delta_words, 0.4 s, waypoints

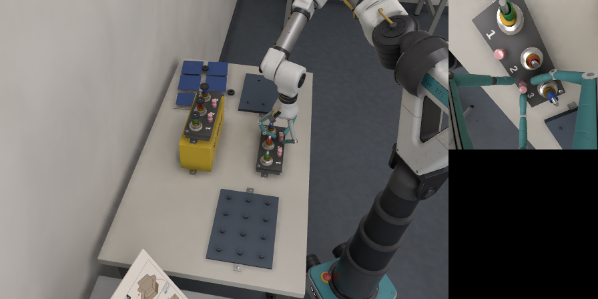R 217 1044 993, 0 100 0, -34 0 94, 34, tips 0 -24 167, 20 11 167, -20 12 167. Base. Camera 1063, 1 74 67, 100 -2 0

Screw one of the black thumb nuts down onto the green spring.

R right 0 open 1t500500500i501500500m500500500
